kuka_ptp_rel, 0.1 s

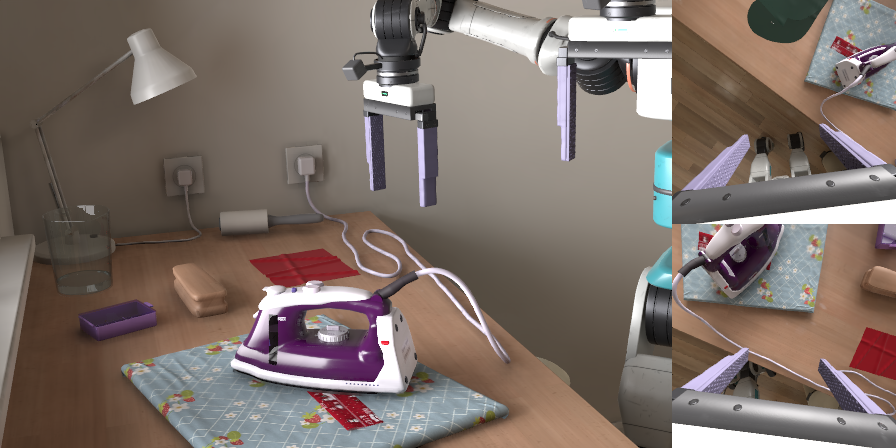R joints 33 108 -28 117 -73 89 -134, 306 -463 221, -1 0 -100, -47 -88 0, 128. L joints 118 -6 -92 65 117 -97 72, 431 -86 326, 0 0 -100, 0 -100 0, 128. Torso joints 311. Camera 1655 267 587, -82 -52 -26, -52 85 -5

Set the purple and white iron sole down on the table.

R: PTP_REL {A1 -3.33, A2 -4.60, A3 5.28, A4 -2.04, A5 -2.89, A6 3.44, A7 3.43}
